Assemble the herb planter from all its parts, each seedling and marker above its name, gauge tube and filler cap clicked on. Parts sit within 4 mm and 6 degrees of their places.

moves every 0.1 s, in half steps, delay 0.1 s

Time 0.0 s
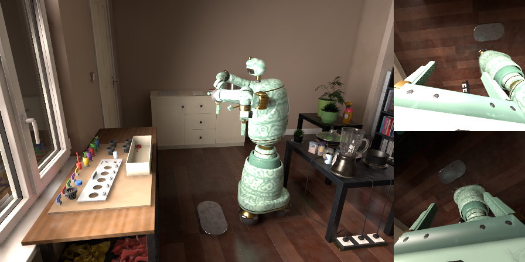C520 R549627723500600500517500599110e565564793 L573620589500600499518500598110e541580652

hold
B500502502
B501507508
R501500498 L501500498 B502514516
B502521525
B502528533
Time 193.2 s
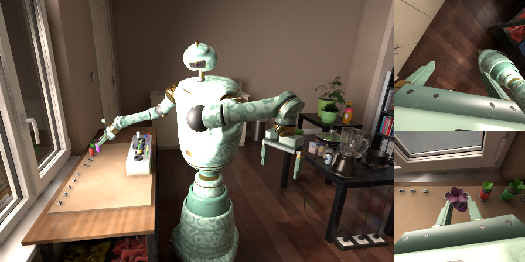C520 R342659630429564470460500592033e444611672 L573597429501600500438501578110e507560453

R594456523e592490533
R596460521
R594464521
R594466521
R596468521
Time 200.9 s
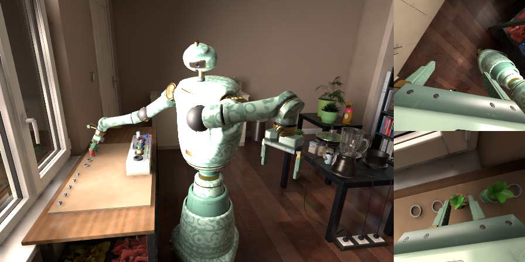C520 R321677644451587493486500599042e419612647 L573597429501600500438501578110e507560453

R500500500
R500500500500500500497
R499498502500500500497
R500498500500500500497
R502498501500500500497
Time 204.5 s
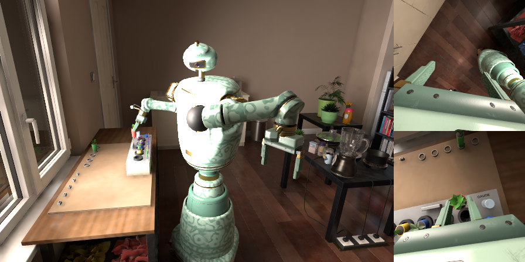C520 R396645662450586493486500599034e491607678 L573597429501600500438501578110e507560453

R553518513e554526459
R527516507
hold
hold
hold
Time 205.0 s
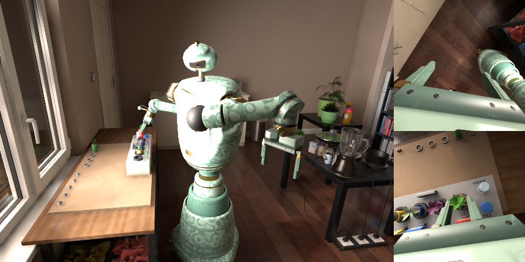C520 R405648664450586493486500599034e504612670 L573597429501600500438501578110e507560453

R500524500499500497500
R500548500499500496500
R500554500
R500550500e501530473
R502538501e502526475
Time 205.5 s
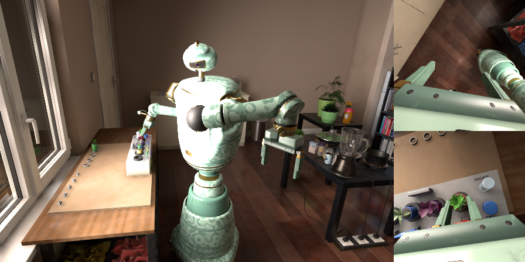C520 R405658664452587493486501599034e504615668 L573597429501600500438501578110e507560453

R503526499500500500528
R500512500
hold
hold
hold
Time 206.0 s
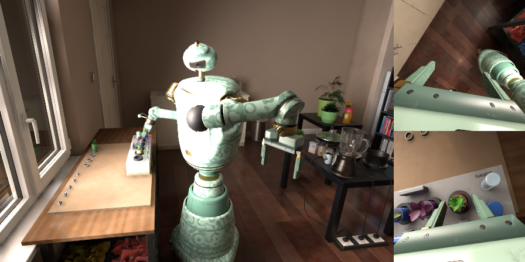C520 R405662664452587493486501599062e504619664 L573597429501600500438501578110e507560453

hold
R500476500
R500450500
R502432501
R494428500
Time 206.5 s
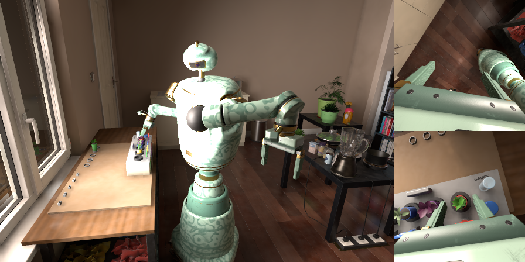C520 R405655664452587493486501599062e504616667 L573597429501600500438501578110e507560453

R460448499499502504500e460484531
R422476500497504508500e430512521
R399496498499508510500e414526512
R393506498500510513500e411532500
R391510500499510515500e413534490
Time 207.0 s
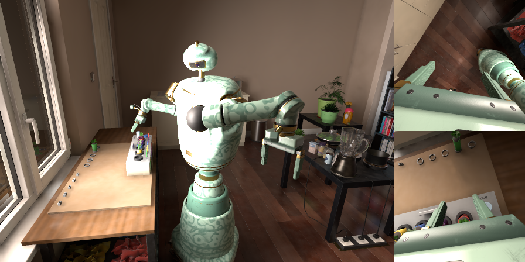C520 R388647664447584494490501600062e490614674 L573597429501600500438501578110e507560453

R391512500499510515496
R391514500501510515500
R392516500501510515500
R395518499501508515500
R395518499502508513500
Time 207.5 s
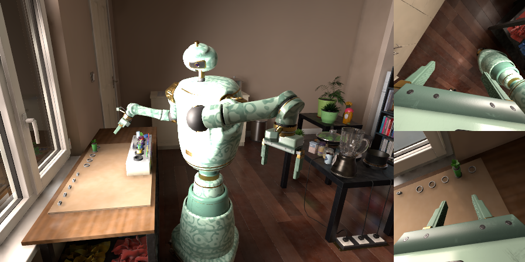C520 R358651664436577499499501600058e466621671 L573597429501600500438501578110e507560453

R392520500502510513500
R392520500501510515500
R395522499501510515500
R401524501502510513500
R418524500503508511500
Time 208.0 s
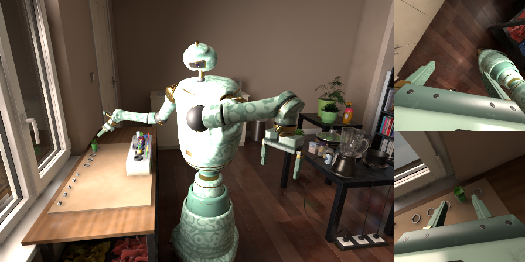C520 R329656663427568505508501600058e443622661 L573597429501600500438501578110e507560453

R441522499501506509500
R469514498
R492504499501500503500
hold
hold
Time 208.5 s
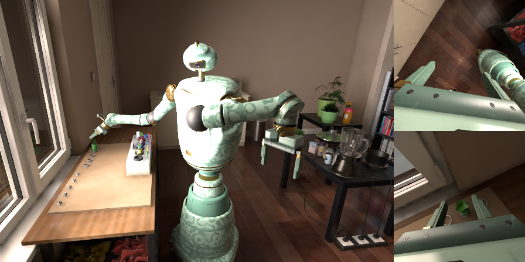C520 R318660663424565509511500599058e432620654 L573597429501600500438501578110e507560453

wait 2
R501500498
hold
R500500500
hold
R500500500
hold
Re500496506
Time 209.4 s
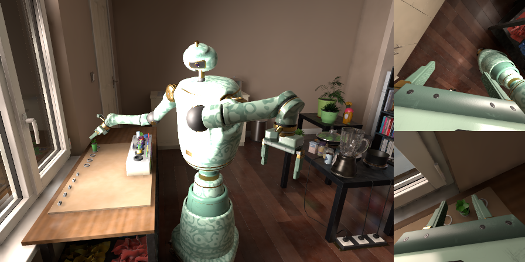C520 R318660663424564509511500599058e432620654 L573597429501600500438501578110e507560453

Re500478525
R500498500e498462539
Re494454542
Re491450539
Re490452530
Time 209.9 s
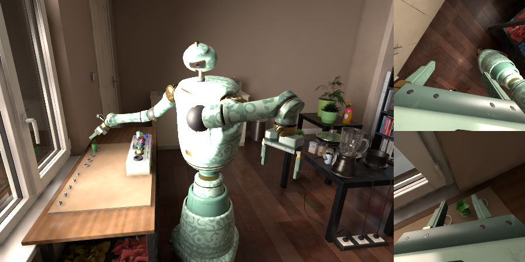C520 R318660663424564509512500599058e431613661 L573597429501600500438501578110e507560453

hold
hold
hold
hold
R501522503
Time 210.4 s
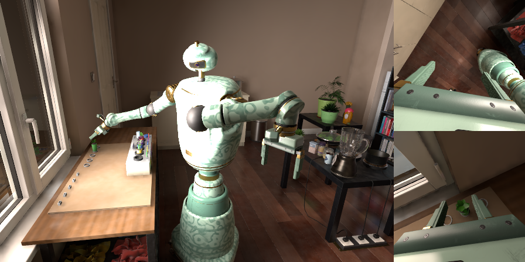C520 R318660663424565509511500599058e430607664 L573597429501600500438501578110e507560453

R501546504499500502497
R501556503
R502554501500500500497
R502546501
R500534500
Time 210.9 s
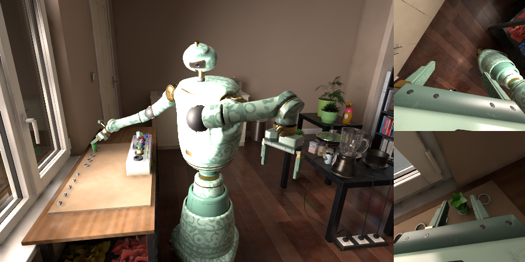C520 R318673663424564508511500599052e428612659 L573597429501600500438501578110e507560453

R500518500
hold
hold
R500498500500502500497
hold
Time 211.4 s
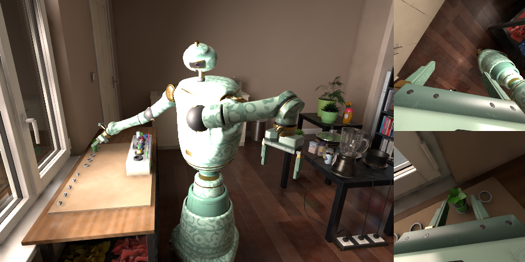C520 R318676663424564509511500599052e427614656 L573597429501600500438501578110e507560453

R500498500500500500497
hold
R502498501502500501497
hold
R500500500500500500497
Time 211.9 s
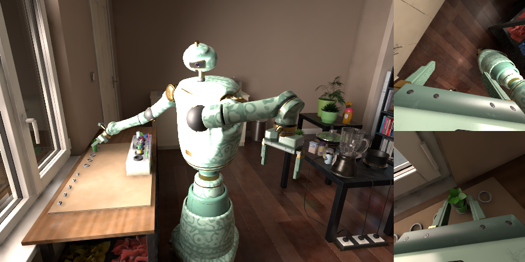C520 R318676663424564509512500599043e427614656 L573597429501600500438501578110e507560453

R499500502
R499500502500500500497
hold
R502498501500500500497
hold
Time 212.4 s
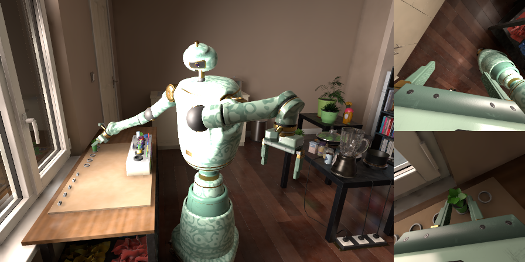C520 R318676663424564509512500599034e427614656 L573597429501600500438501578110e507560453

R500498500500500500497
hold
R500500500500500500497
hold
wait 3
R502480501
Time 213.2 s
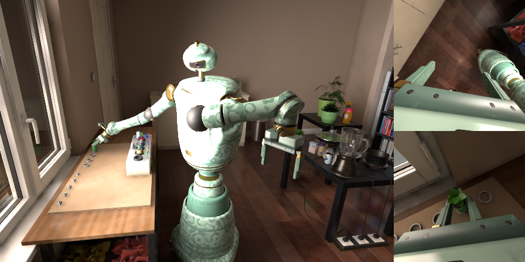C520 R318676663424564509512500599033e427614656 L573597429501600500438501578110e507560453

R500462500
R501472498
R500490500
R500498500
hold
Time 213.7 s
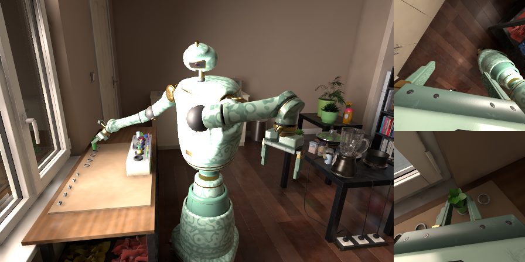C520 R318671663424564509512500599033e428612659 L573597429501600500438501578110e507560453

R502498501 L502498501
R502490501e499486504 L502490501e501488503
R499474502e499474502 L502476501e504474506
R499458502497500501500e503466499 L503462503499500502500e506462508
R502450501e504462499 L503450503e505454510
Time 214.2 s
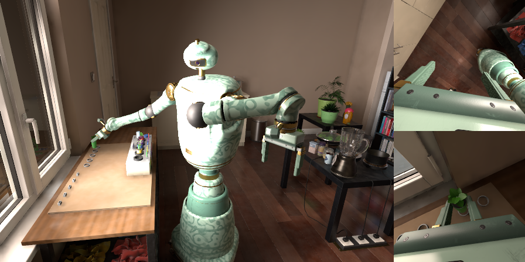C520 R318667663424564509512500599033e428610660 L573593429501600500438501578110e507557453

R503448499e504460499 L502448501e504452512
R501454498e501462496 L500456500e503458509
R500458500e502464494 L500460500e503462509
R502460501e502464494 L501460498e503462509
R501460503e500462494 L500458500e503460509
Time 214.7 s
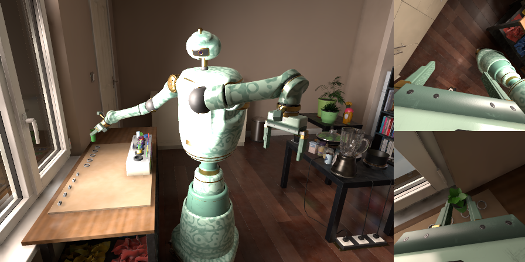C520 R318654663424564509512501599033e429599659 L573580429500600499438501578110e509545456

R500460500e498462493 L500460500e501462509
R500466500e499464491 L500466500e502468507
R502478501503500499500e496470486 L500478500501500498500e500480506
hold
R500500500
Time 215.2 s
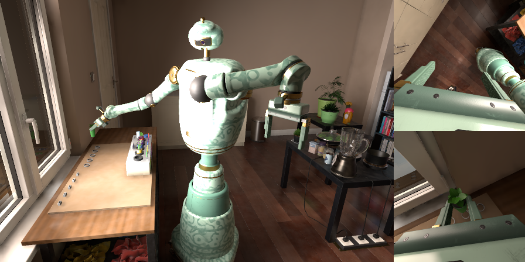C520 R318646663424564509512500599033e429589657 L573572429501600500438501578110e509536458

R500502500 L500500500
hold
hold
R526498479
R552498456
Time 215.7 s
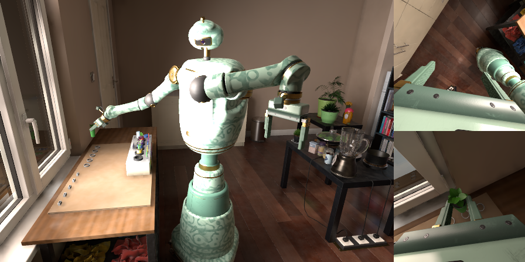C520 R319646663424564509512500599033e429589656 L573572429501600500438501578110e509536458

R573496444
R584494437
R588494432
R585494433
R588494432
